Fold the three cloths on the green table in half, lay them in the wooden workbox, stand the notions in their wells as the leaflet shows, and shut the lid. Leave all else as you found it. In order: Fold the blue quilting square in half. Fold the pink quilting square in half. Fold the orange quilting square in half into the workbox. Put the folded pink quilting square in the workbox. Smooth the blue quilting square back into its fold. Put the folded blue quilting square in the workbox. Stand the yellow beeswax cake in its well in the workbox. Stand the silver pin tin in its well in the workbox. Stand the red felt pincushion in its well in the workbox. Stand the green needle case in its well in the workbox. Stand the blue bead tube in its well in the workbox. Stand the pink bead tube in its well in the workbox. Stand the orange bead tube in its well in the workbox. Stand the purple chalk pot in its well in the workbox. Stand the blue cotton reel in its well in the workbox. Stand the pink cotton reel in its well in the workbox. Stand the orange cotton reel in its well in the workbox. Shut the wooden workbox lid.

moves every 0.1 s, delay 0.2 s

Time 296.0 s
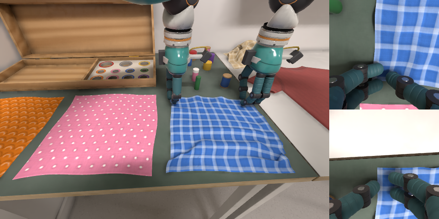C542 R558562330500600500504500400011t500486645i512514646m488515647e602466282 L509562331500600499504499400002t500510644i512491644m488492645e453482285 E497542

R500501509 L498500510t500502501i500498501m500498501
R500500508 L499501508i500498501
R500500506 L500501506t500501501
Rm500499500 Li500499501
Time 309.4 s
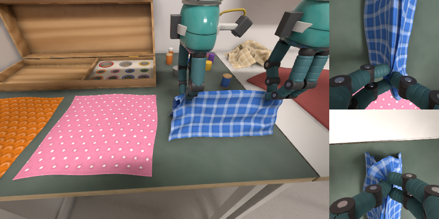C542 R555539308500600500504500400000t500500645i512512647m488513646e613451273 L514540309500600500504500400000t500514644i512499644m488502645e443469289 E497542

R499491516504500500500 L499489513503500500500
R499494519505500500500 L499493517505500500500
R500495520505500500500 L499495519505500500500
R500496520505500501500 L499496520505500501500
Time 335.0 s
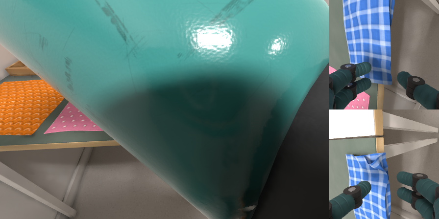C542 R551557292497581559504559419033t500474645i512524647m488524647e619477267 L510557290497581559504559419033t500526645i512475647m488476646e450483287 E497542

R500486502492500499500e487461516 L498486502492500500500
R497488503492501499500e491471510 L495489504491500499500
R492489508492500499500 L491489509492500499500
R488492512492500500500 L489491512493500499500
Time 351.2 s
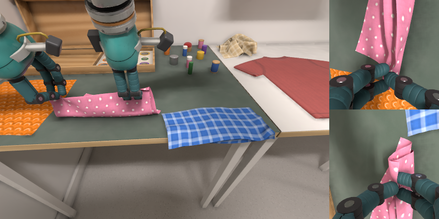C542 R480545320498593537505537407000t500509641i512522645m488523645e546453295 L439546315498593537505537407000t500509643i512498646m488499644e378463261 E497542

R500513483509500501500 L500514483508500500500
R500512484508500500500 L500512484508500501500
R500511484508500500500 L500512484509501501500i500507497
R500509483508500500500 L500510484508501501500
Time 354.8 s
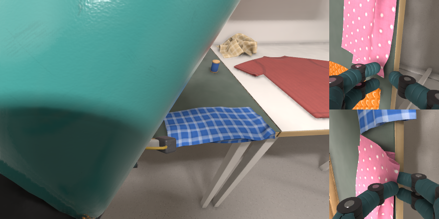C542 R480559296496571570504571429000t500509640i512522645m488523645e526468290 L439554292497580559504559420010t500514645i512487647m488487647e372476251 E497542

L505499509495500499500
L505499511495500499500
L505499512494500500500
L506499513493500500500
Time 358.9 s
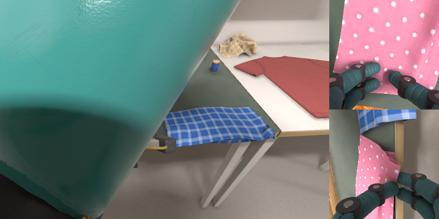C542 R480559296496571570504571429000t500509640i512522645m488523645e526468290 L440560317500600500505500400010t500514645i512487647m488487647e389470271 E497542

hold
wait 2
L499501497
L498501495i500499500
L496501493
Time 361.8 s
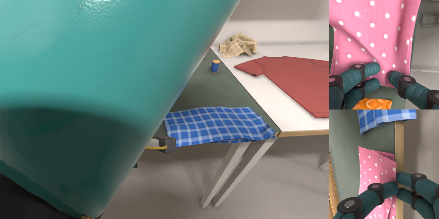C542 R480559296496571570504571429000t500509641i512522645m488523645e526468290 L435560305500600500505500400010t500514645i512487647m488487647e381468265 E497542

Rt500473503m500502501 L500497500
Rt500478502i500502501 L500496500
Rt500488500 L500496501t500500499
R500499497498500500500t500495499 L501496501
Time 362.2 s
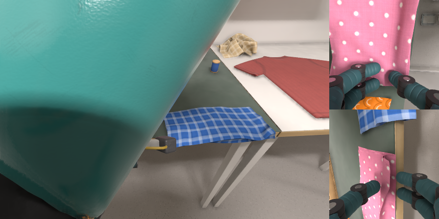C542 R480559296496571570504571429025t500482647i512524646m488524646e526468290 L435560304500600500505500400010t500514646i512487647m488487647e381467265 E497542

R500498495496500500500 L501497501
R500497494495500500500 L501497501
R500497494494500499500 L501497502
R500496496493500499500 L501498502
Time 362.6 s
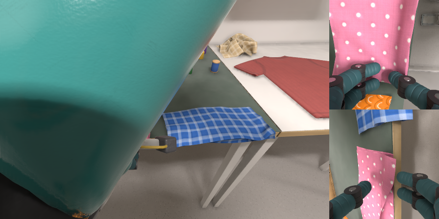C542 R480558294496573568504568427033t500475646i512524646m488524646e527467290 L435558305500600500505500400010t500514645i512487647m488487647e381467264 E497542

R500494498493500500500 L502498502
R500493499492500500500 L502498502
R500491500492500499500 L502498503
R500491502491500499500 L502499503
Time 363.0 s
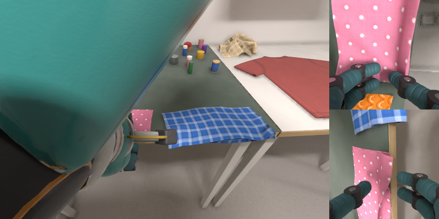C542 R480556292497580560504560420033t500475646i512524646m488524646e530465291 L436557306500600500505500400010t500514645i512487647m488487647e381466265 E497542

R500491503491500500500 L503500503
R500492504490501500500 L504500504
R499494505491500500500 L503500504
R499497505494500500500 L502500502
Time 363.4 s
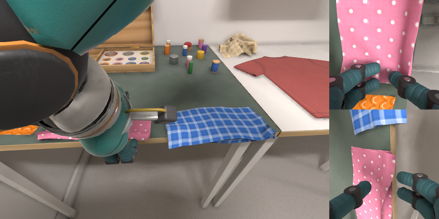C542 R480553293497587549505549413033t500475646i512524646m488524646e535460293 L437557307500600500505500400010t500514645i512487647m488487647e382466266 E497542

hold
hold
hold
hold
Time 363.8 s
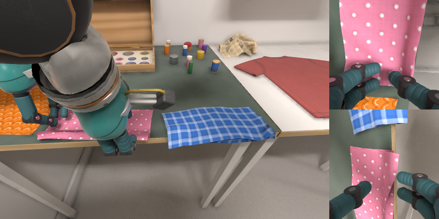C542 R480551294497590543505543410033t500475646i512524646m488524646e539458294 L437557308500600500505500400010t500514645i512487647m488487647e383467267 E497542

R500501505496500499500t500509500i500492500m500492500 L501500502
R499502510492500499500t500502499i500499500m500500501 L503500504
R499502513490500499500t500505498i500497499m500497499 L504500505
R499502513489500500500t500505500i500495500m500495500 L503501504
R499501513489500500500t500503501i500496501m500495500 L503501503
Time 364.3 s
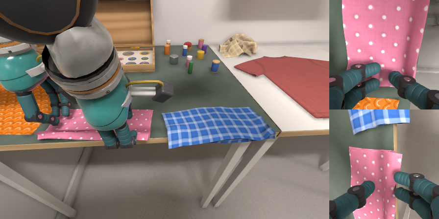C542 R479552297498593536505536407025t500479645i512521646m488522647e540458295 L438557309500600500505500400010t500514645i512487647m488487647e384467267 E497542

R499501512490500499500t500503501i500497501 L502501503
R499501512490500499500t500503500i500495500m500495500 L502502503
R499502512490500500500t500503499i500497499m500498499 L501503502
R499502512491500500500t500507497i500494498m500495498 L501503501
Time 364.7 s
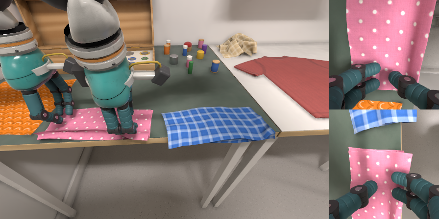C542 R479553302499598521505521402017t500483645i512517647m488517647e544459295 L439557310500600500505500400010t500514645i512487647m488487647e385467268 E497542

R499502511491500499500t500501500i500499500m500499500 L501502501
R498502511491500499500t500503499i500497499m500497499 L501503500
R498503510492500500500t500506498i500495498m500495499 L501504500
R499505510494500500500t500499500i500500501m500501500 L500504500
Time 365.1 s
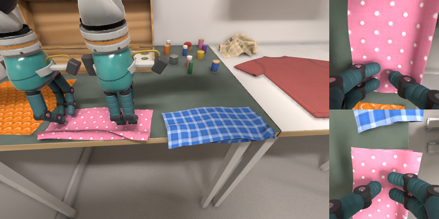C542 R478553307500600507505507400009t500487644i512513646m488513646e546462296 L440558311500600500505500400010t500514645i512487647m488487647e386468269 E497542

R500508510t500501500i500499500m500499500 L500503501
R501511508t500495503i500503502m500502502 L500503500
R500511506500500500500e495505499 L500503500
R500511503 L500503500
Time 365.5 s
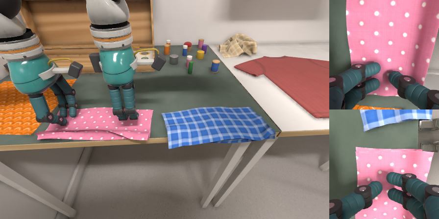C542 R478556311500600500505500400006t500489644i512511646m488512645e545467295 L440560311500600500505500400010t500514645i512487647m488487647e386469269 E497542

R500510501t500499500i500501500
R500507500 L500501500i500499500
Lm500499500
hold
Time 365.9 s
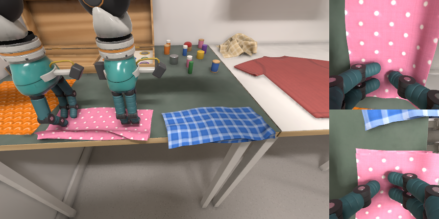C542 R478561312500600500505500400010t500486646i512513647m488513647e543469295 L440560311500600500505500400010t500514645i512487646m488487647e386470269 E497542

hold
R500501497 L500500497
R501501494m500501500 L500500494
R501500492 L500501491
R501500490 L501501489
R501500489m500502500 L501500488
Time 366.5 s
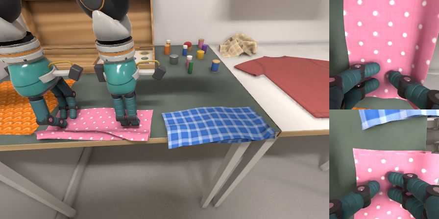C542 R478561311500600500505500400010t500486645i512513646m488512646e543469295 L440560310500600500505500400011t500514645i512487646m488487646e386470269 E497542

R501500488 L501501487
R500501488 L500501488
R500501489 L500501488e497496497
R500500490 L500501490
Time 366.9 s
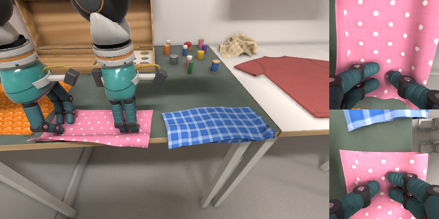C542 R478561306500600500505500400010t500486645i512513646m488513646e544469295 L440560305500600500505500400011t500514645i512486646m488486646e384469267 E497542

R500500493m500501501 L501501493
R500501496 L501501496i500501501
hold
hold
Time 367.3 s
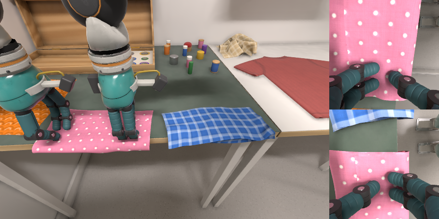C542 R478561302500600500505500400010t500486645i512513646m488513646e545468295 L440561301500600500505500400011t500514645i512486646m488486646e383469266 E497542

Li500502500
hold
Ri500501501m500502501
hold
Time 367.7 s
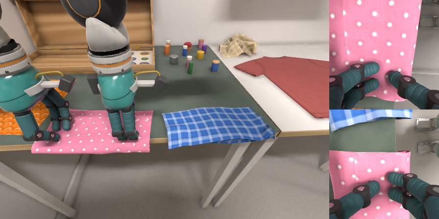C542 R479561301500600500505500400010t500486645i512513646m488512646e545468295 L440560300500600500505500400011t500514645i512486647m488486646e383469266 E497542

Rm500503501
Li500502499
Ri500502500 L500501500
R500500503 L500501503i500502499
R500500506 L500501507
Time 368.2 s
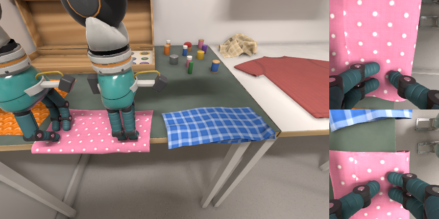C542 R479561301500600500505500400010t500486645i512512647m488512646e545468295 L440561300500600500505500400011t500514645i512487647m488486646e383469266 E497542

R500501509m500503501 L500500510
R500501511i500499500m500501501 L500500512i500500501
R501501513i500499500 L499500513i500499501
R501501513m500498500 L499500513i500498501
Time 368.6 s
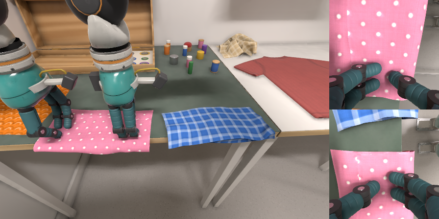C542 R478561304500600500505500400012t500486645i512514647m488516647e545469295 L440561303500600500505500400010t500514645i512488646m488487646e383469267 E497542

R501502513 L499501513
R501502512m500497500 L500501512
R501501510m500496500 L500501510i500497500
R500501508 L500501508i500496501
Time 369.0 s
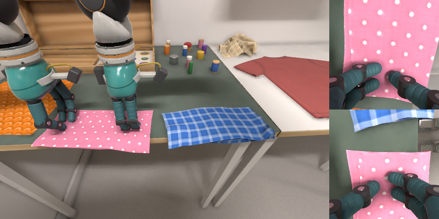C542 R479561309500600500505500400012t500486645i512513647m488516647e544470295 L440561309500600500505500400009t500514645i512489646m488487646e385470269 E497542

R500501505m500497499e497498500 L499500505
hold
Rm500498499 Li500497501
L500501500
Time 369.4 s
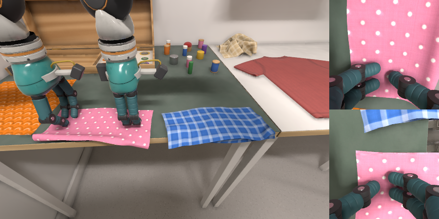C542 R479561312500600500505500400010t500486645i512513647m488513647e544470295 L440561311500600500505500400010t500514645i512487646m488487646e387470270 E497542

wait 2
Rm500501500
E502510
Li500498501 E506531
E511553
E512561
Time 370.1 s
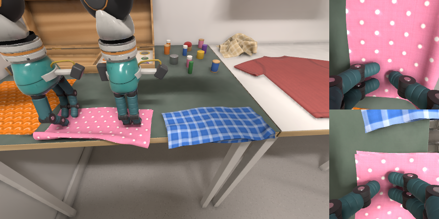C542 R479561312500600500505500400010t500486645i512513647m488512646e544469295 L440561311500600500505500400011t500514645i512486646m488487646e387470270 E497542

E509548
hold
hold
hold
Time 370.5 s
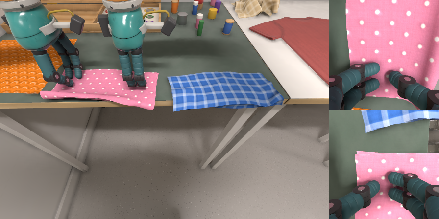C555 R484560315500600500502500400010t500486645i512513647m488513646e549469296 L446560316500600500502500400011t500514645i512486646m488487646e391469276 E500555

hold
Li500499501
hold
Rt500497500i500503500m500503500 Lt500503500i500495501m500497500
R500496500t500489500i500511500m500512500 L500496500t500512500i500485501m500488500
R500490500t500481500i500519500m500520500 L500491500t500519500i500474500m500481500
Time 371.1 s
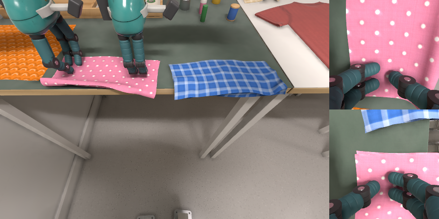C557 R485558317500600500500500400010t500486645i512513647m488513646e549467296 L447558318500600500500500400011t500514645i512487647m488487646e391467280 E500557

R500485501t500476500i500525500m500525500 L500486501t500525500i500470499m500475500
R500484500t500479500i500522500m500522500 L500484500t500520500i500480499m500479500
R500486501500502500500i500514500m500514500 L502485504500502500500i500491499
R500488504500504500500 L503487509500504500500
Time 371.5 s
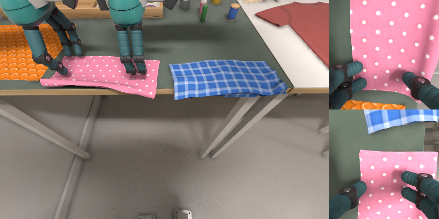C557 R485554317500600500500500400053t500465646i512534647m488534647e550464296 L447554318500600500500500400056t500536645i512460647m488466647e390465279 E500557

R502491507500507500500 L504491516500507500500t500502500
R503495509500510500500 L505495521500509500500
R503497510500511500500 L506498523500510500500e515499511
R502498510500510500500 L505498523499510500500
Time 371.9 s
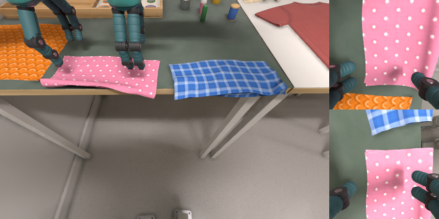C557 R486549319500600500492500400071t500455646i512544647m488544647e551462297 L448549323500600500492500400071t500544645i512456646m488457647e391463280 E500557

R502497511500510500500 L505498523500511500500
R503498511500511500500 L506498524500511500500
R503498511500511500500 L506497524500511500500
R503498510500511500500e498497500 L506497523500511500500
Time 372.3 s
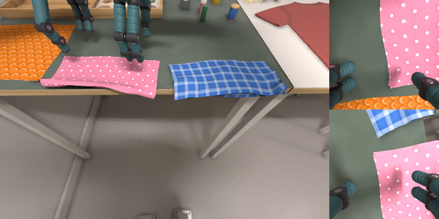C557 R487548324500600500476500403072t500455646i512544647m488544647e551462296 L450548333500600499476499403072t500545645i512456646m488456647e398464285 E500557

R503497510500510500500 L505498522500510500500
R502497510500510500500 L505498522501510500500
R502498508500509500500 L505498520501509500500
R502498507501507500500 L505498517500508500500
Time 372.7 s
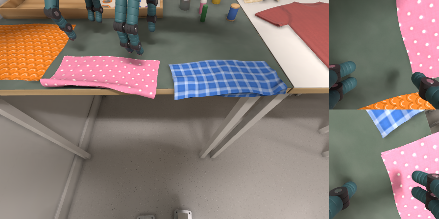C557 R488547328500600500462500408072t500455646i512544647m488544647e550461296 L453547343500600499462499408072t500545645i512456646m488456647e405465289 E500557

R502498507501506500500 L504499514500506500500
R502498506500506500500 L503499512500505500500
R501499503 L502499508500504500500
R500500501500501500500
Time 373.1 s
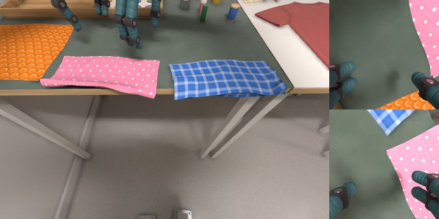C557 R489546331500600500452500412072t500455646i512544647m488544647e550461296 L455546350500600499452499412072t500545645i512456646m488456647e412467292 E500557

hold
hold
hold
L500501500e498505499
Le497514497
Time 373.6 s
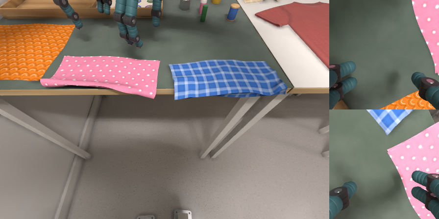C557 R489546332500600500450500414072t500455646i512544647m488544647e550461296 L455546351500600499449499414072t500545645i512456646m488456647e414467292 E500557

Le497521496
Le499523495
Le501524495
Le502523495
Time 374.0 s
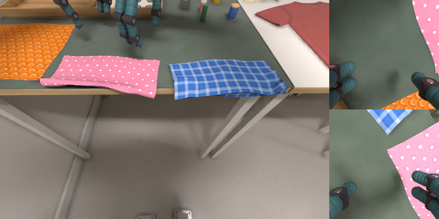C557 R489545332500600500450500414072t500455646i512544647m488544647e550461297 L455545352500600499449500414072t500545645i512456646m488456647e413472291 E500557

Le504523495
Le506522494
Le508522494
Le509522495
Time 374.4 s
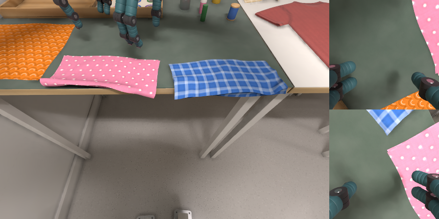C557 R489545332500600500450500414072t500455646i512544647m488544647e550461297 L455545352501600499449500414072t500545645i512456646m488456647e414482289 E500557

Le510521495
Le511520495
L501500500e513519495
L501502499500500501500e515518495
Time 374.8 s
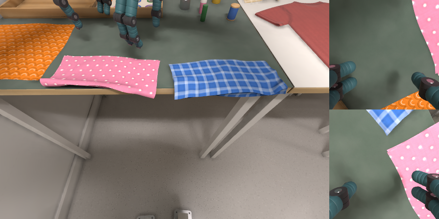C557 R489546332500600500450500414072t500455646i512544647m488544647e550461297 L455545352501600499449500414072t500545645i512456646m488456647e417491287 E500557

Le516516495
hold
L500501499
hold
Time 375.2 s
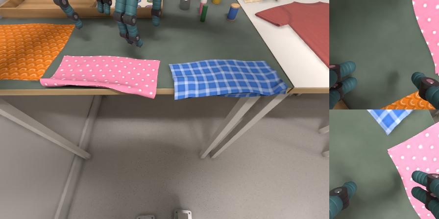C557 R489545332500600500450500414072t500455646i512544647m488544647e550461297 L455546352501600500449500414072t500545645i512456646m488456647e423499285 E500557

hold
hold
E506492
E519471
E534449
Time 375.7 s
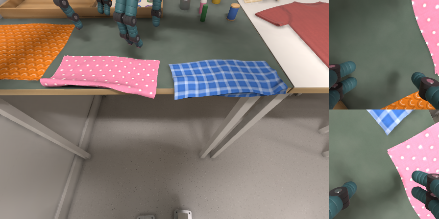C557 R489546332500600500450500414072t500455646i512544647m488544647e550461297 L455546351500600500449500414072t500545645i512456646m488456647e424500285 E500557

E540438
E533450
hold
hold
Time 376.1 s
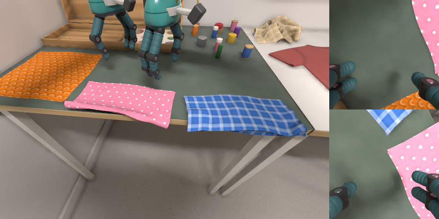C549 R497550329500600500441500419072t500455646i512544647m488544647e553465287 L465550352500600500441500420072t500545645i512456646m488456647e427504289 E507546

hold
hold
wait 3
B502500505
B507499516
